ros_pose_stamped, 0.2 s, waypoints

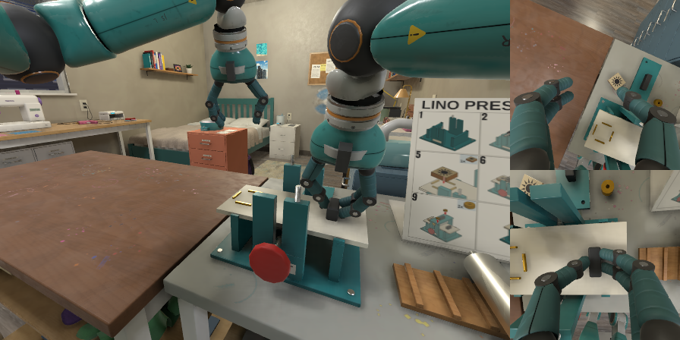R 486 204 104, 31 18 -93, 38 -92 -5, 11, tips 0 -14 145, 12 14 146, -12 14 145. L 503 461 221, 32 28 -90, 68 -74 1, 64, tips 0 41 145, 12 -40 147, -12 -40 147. Base. Head 46 19. Camera 173 67 268, 66 68 -32, 72 -70 0
right_pose: {position: {x: 0.4859, y: 0.2042, z: 0.1044}, orientation: {x: -0.966, y: -0.187, z: -0.170, w: 0.061}}
right_gripper: {position: 0.0113}
right_thumb: {thumb_x: 0.0000, thumb_y: -0.0145, thumb_z: 0.1448}
right_index: {index_x: 0.0115, index_y: 0.0139, index_z: 0.1456}
right_middle: {middle_x: -0.0115, middle_y: 0.0141, middle_z: 0.1454}
left_pose: {position: {x: 0.5027, y: 0.4609, z: 0.2212}, orientation: {x: -0.909, y: -0.355, z: -0.207, w: 0.074}}
left_gripper: {position: 0.0642}
left_thumb: {thumb_x: 0.0000, thumb_y: 0.0412, thumb_z: 0.1450}
left_index: {index_x: 0.0115, index_y: -0.0401, index_z: 0.1469}
left_middle: {middle_x: -0.0115, middle_y: -0.0399, middle_z: 0.1467}
base: {forward: 0.0000, left: 0.0000, turn_left: 0.000}
head: {pan: 0.800, tilt: 0.326}

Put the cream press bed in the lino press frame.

right_pose: {position: {x: 0.4859, y: 0.2042, z: 0.1049}, orientation: {x: -0.966, y: -0.187, z: -0.170, w: 0.061}}
right_gripper: {position: 0.0000}
right_thumb: {thumb_x: 0.0000, thumb_y: -0.0060, thumb_z: 0.1408}
right_index: {index_x: 0.0115, index_y: 0.0064, index_z: 0.1431}
right_middle: {middle_x: -0.0115, middle_y: 0.0066, middle_z: 0.1429}
left_pose: {position: {x: 0.5056, y: 0.4587, z: 0.2146}, orientation: {x: -0.915, y: -0.341, z: -0.202, w: 0.069}}
left_gripper: {position: 0.0748}
left_thumb: {thumb_x: 0.0000, thumb_y: 0.0472, thumb_z: 0.1460}
left_index: {index_x: 0.0115, index_y: -0.0461, index_z: 0.1470}
left_middle: {middle_x: -0.0115, middle_y: -0.0459, middle_z: 0.1467}
base: {forward: 0.0001, left: 0.0001, turn_left: 0.000}
head: {pan: 0.798, tilt: 0.326}
